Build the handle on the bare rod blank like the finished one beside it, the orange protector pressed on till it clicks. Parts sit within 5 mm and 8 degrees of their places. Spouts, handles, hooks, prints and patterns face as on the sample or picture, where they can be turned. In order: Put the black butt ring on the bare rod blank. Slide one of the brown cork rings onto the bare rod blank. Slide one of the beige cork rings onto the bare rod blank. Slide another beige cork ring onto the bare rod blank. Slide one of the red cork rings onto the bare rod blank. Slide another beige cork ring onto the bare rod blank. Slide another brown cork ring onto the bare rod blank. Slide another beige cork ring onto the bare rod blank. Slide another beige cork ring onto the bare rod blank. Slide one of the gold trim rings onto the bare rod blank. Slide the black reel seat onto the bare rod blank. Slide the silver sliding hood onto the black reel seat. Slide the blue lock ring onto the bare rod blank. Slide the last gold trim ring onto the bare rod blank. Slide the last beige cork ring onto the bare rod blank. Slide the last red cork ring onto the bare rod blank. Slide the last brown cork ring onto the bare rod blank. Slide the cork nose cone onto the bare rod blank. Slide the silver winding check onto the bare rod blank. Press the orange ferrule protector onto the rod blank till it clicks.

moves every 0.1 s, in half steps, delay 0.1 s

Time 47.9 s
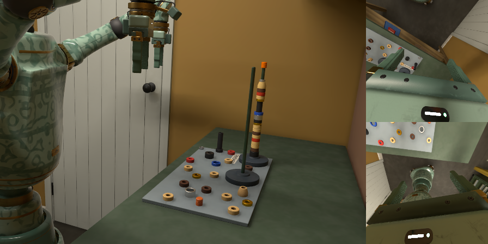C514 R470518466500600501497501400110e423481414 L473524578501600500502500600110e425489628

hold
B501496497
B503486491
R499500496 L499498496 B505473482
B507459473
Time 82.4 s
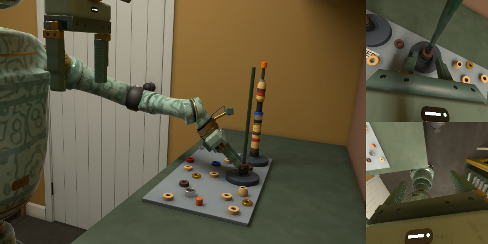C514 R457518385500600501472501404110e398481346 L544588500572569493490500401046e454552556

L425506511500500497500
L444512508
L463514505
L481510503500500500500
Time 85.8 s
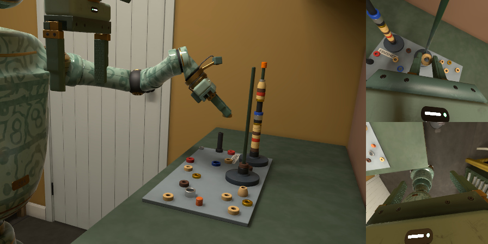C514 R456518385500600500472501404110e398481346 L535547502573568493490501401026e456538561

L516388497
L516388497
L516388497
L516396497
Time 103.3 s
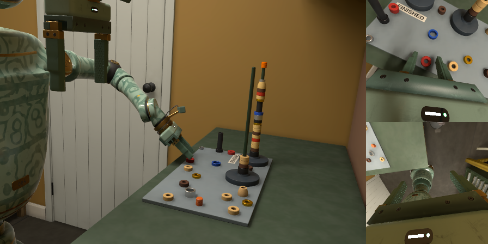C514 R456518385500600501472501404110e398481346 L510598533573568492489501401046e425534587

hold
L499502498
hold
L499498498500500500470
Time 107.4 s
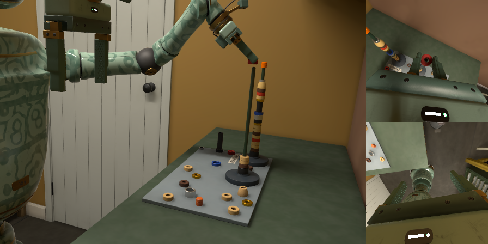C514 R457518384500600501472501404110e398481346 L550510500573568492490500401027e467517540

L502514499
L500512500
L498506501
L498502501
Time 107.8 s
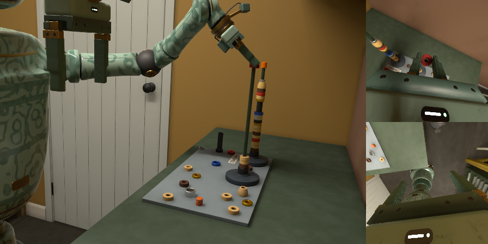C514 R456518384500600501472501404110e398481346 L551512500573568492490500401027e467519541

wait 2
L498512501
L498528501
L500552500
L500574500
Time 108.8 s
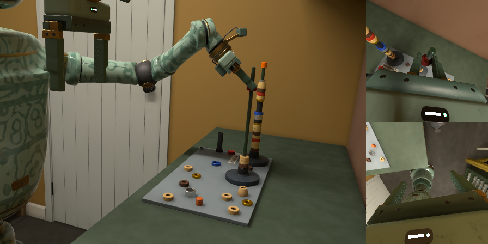C514 R456518384500600501472501404110e398481346 L551532500574567493490500401026e465530547

L500622500
L500622500
L500622500
L500620500
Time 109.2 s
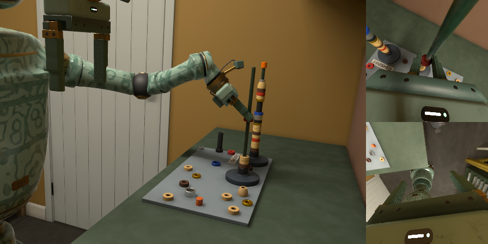C514 R456518384500600501472501404110e398481346 L551555499574567493490500401026e461541550

L498610501
L500592500
L500568500501500504500
L503544500
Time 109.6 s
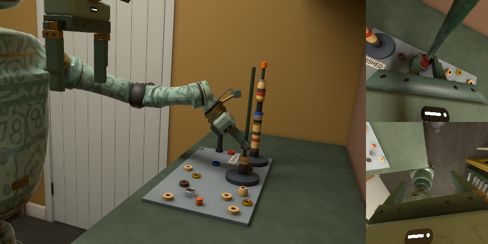C514 R456518384500600501472501404110e398481346 L551576499573567493490500401026e458550551

L503524500
hold
hold
L500508500500500503520
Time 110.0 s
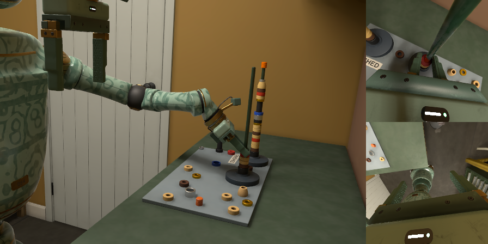C514 R456518384501600501472501404110e398481346 L551580499573568493490501401026e458551551

L498502501
L500494500
L494490500
L475490492
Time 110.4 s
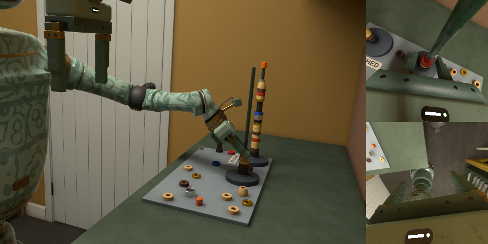C514 R457518385500600501472501404110e398481346 L551581500572569493490500401046e458551551

L455490483
L443494457
L441502430500498500500
L445516407
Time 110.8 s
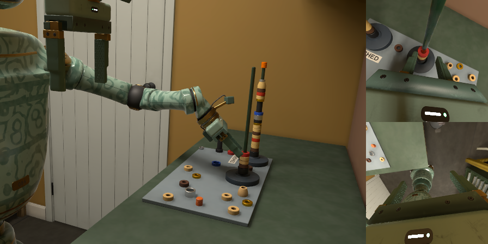C514 R456518385500600501472501404110e398481346 L544579496572569493490500401046e456552553

L456526401502500499500
L469534401500500497500
L477538407
L485536426499502498500
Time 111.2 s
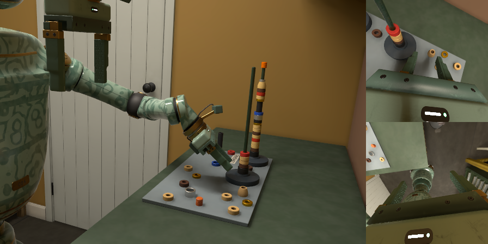C514 R456518384500600501472501404110e398481346 L535584476573568493490501400046e459557541

L490530451
L495518475
L496506493
hold
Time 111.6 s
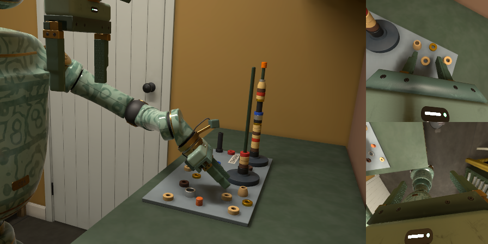C514 R456518385500600501472501404110e398481346 L533591464573567493490500401046e460561532

hold
hold
L506512500
L510526499
L507534499
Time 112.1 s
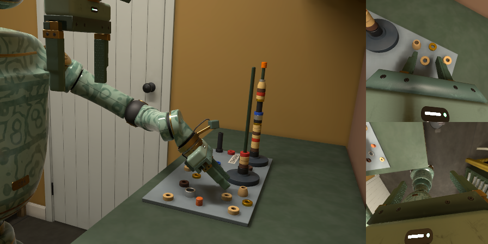C514 R456518385500600501472501404110e398481346 L533591464573567492490500401046e460562532

L506534500
L501530502
L500522500
L497510500
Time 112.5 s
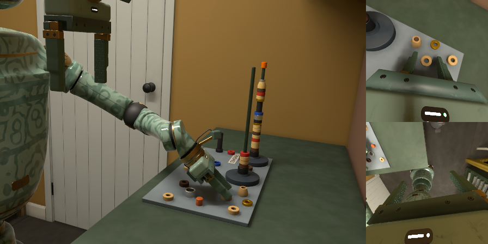C514 R456518384500600501472501404110e398481346 L534599464573568493490500401046e459563531

hold
L498500501
L500500500500500500470
hold
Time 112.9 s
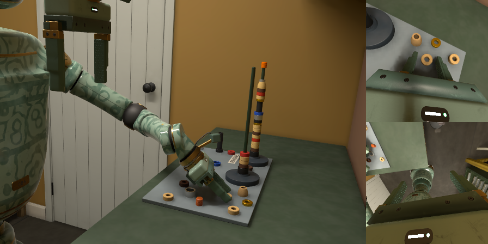C514 R456518384500600501472501404110e398481346 L534600464573567492489500401046e458564531

hold
hold
L498494501
L500476506
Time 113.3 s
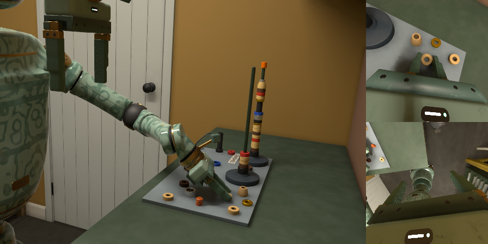C514 R456518385500600501472501404110e398481346 L534600464573568492489500401028e458564531

L501454510
L504430520
L505412530
L507402536
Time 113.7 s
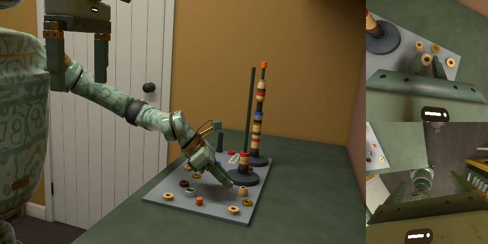C514 R456518384500600501472501404110e398481346 L535589467574567492489500401028e460561533

L507400539
L506400542
L506400542
L506400542
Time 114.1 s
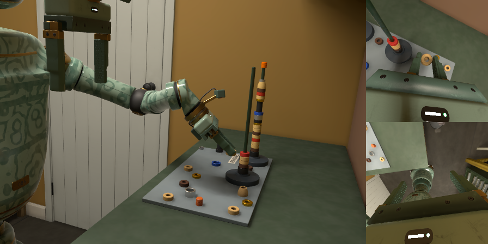C514 R456518384500600501472501404110e398481346 L536569475573567492489500401028e462553539

L508400543
L508400543
L508402543
L508402543
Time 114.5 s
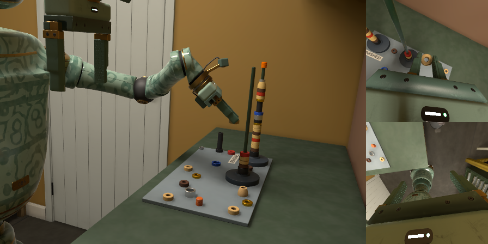C514 R456518385500600501472501404110e398481346 L538545485573567492489500401026e464540545

L508400543
L508400543
L508400543
L508404540
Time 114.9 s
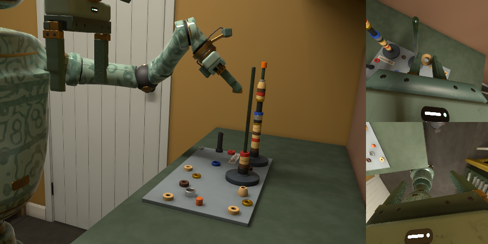C514 R456518385500600501472501404110e398481346 L539527493573568492489500401026e465532546

L508410538
L508426528
L507444520
L503470510
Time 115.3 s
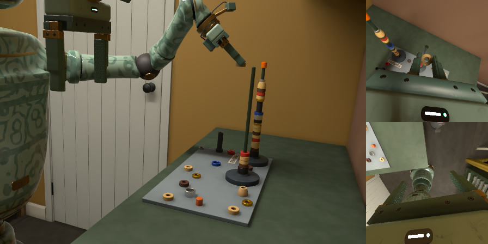C514 R456518385500600501472501404110e398481346 L541510500573568492489500401026e466522545

hold
hold
hold
hold
L517500499
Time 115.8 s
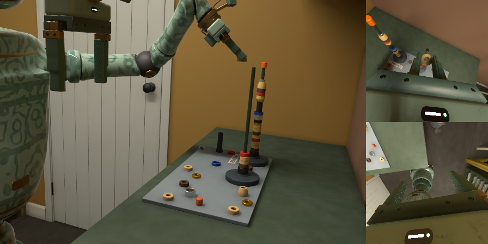C514 R456518385500600501472501404110e398481346 L541508501573568492490500401026e466520545

L536502496
L545504494
L537508495
L524510498
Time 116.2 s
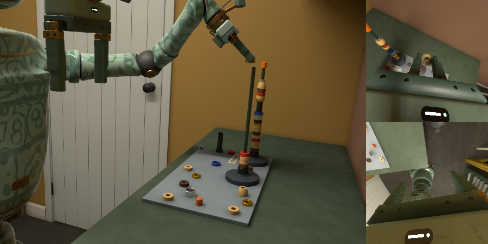C514 R457518384500600501472501404110e398481346 L548509500573568492490500401026e467519541

L510512499
L501514502
L498514501
hold
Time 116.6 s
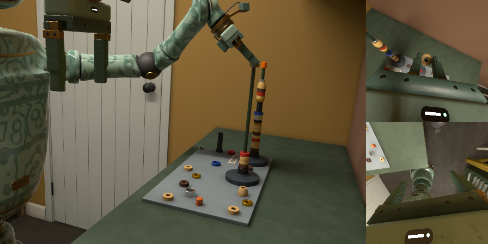C514 R456518385500600501472501404110e398481346 L551512500573568492490500401026e468521539

L499504498501500502500
hold
hold
L498512501
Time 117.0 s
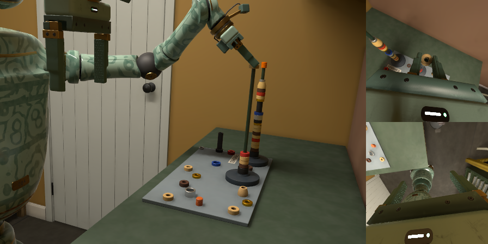C514 R456518385500600501472501404110e398481346 L550513500573568493490500401026e468521539

L498526501
L501548502
L501568502
L500592500
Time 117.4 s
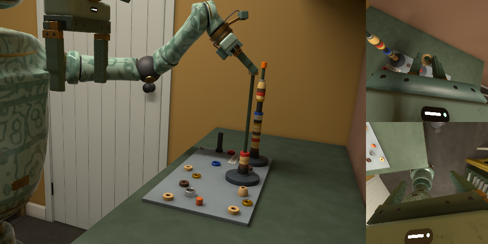C514 R456518384500600501472501404110e398481346 L550519500573568493490501401026e467524541

L500606500
L501614502
L501616502
L501616502
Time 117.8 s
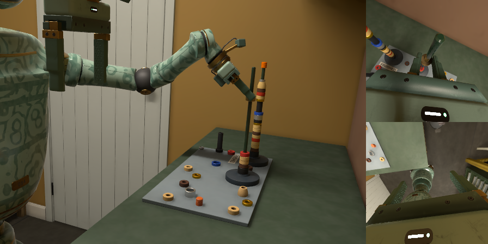C514 R456518384500600501472501404110e398481346 L551539500573567493490501401026e464535546

L500616500
L500618500
L500616503
L498604501
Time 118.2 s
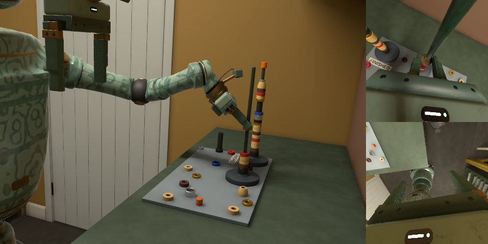C514 R456518385500600501472501404110e398481346 L551562500573568493490501401026e460545550

L500588500
L501562502500500503500
L503540500501500504500
L503522500
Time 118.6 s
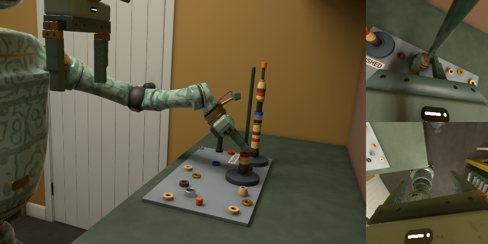C514 R456518385500600501472501404110e398481346 L551577500573568493489501401026e458552550

L501514502500500503500
hold
hold
L501506502501500502520
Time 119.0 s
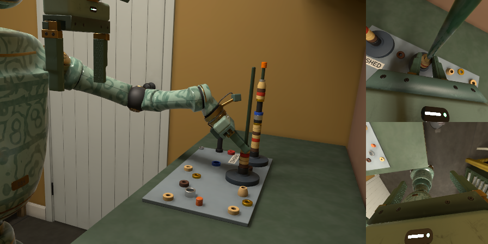C514 R456518384500600501472501404110e398481346 L551577500573568492489500401026e457552550

L501502502
L500492500
L493492501
L473494499
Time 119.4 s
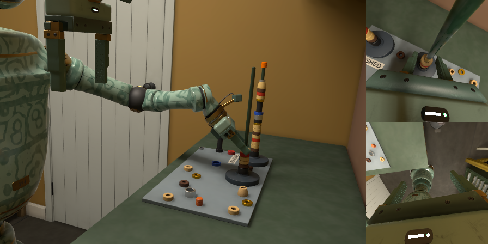C514 R457518384500600501472501404110e398481346 L551577500572569493489501401046e458552550

L452496496
L427504485
L411510476
L402520468
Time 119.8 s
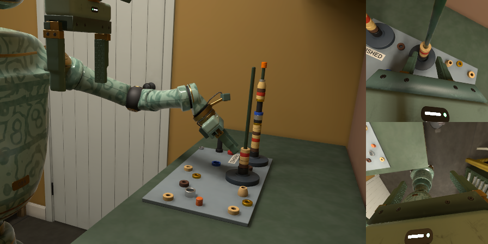C514 R456518385500600501472501404110e398481346 L540578498572569493489501401046e455553555

L401526463500500500500
L404530461
L405532459499500498500
L408532460
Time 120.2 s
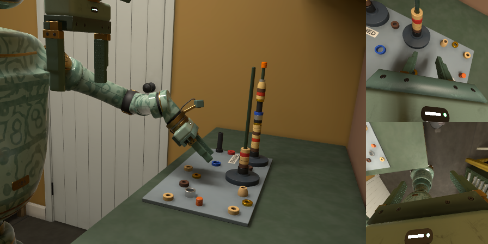C514 R456518385500600501472501404110e398481346 L520583490573568493489501401046e450557558

L414532463e483542486
L434528472
L455524481
L477514491
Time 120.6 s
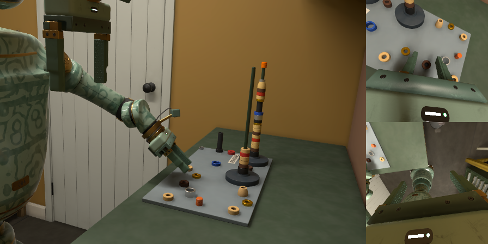C514 R456518384500600501472501404110e398481346 L505589483573568492489500401046e446564556

hold
L499500498
hold
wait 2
L506512500
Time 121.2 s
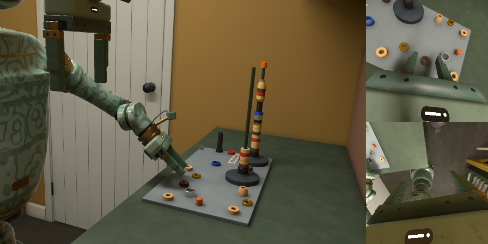C514 R456518385500600501472501404110e398481346 L503590482573568492489500401046e446566555

L512524498
L510534497
L506536498
L503532500
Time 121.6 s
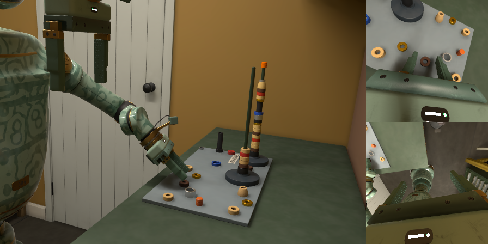C514 R456518385500600501472501404110e398481346 L505595482573568492489501401046e445567555

L500522500
L498510501
hold
hold
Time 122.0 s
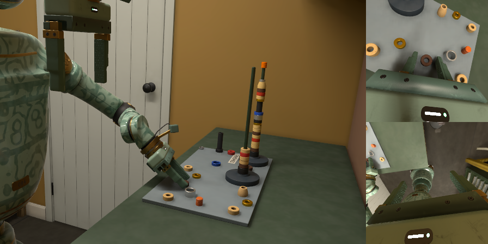C514 R456518385500600501472501404110e398481346 L505600482573568492489501401046e444568555

L500500500500500500470
hold
hold
hold
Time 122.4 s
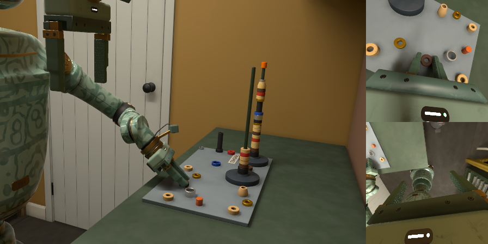C514 R456518385500600501472501404110e398481346 L505600482573568492489501401028e444568555

L500494500
L503476503
L510454505
L519428510
